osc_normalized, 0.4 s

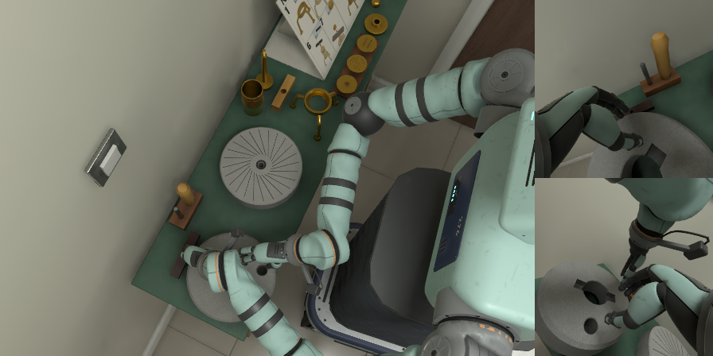R 385 134 899, 23 17 -96, 96 11 25, 41, tips 13 13 105, 18 66 106, 3 67 105. L 505 146 873, -13 -24 -96, -98 -11 16, 42, tips 13 -13 105, 18 -68 106, 4 -66 106. Camera 309 298 2119, 9 -28 -95, -95 -31 0

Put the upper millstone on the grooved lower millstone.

[-0.063, 0.217, -0.203, 0.003, -0.041, -0.171, -1.00, -0.001, -0.100, -0.010, 0.000, 0.090, -0.008, 0.000, 0.105, 0.002, 0.015, 0.152, -0.052, 0.113, 0.091, -0.199, -1.00, -0.001, 0.100, -0.012, 0.001, -0.097, -0.004, 0.000, -0.106, 0.000]
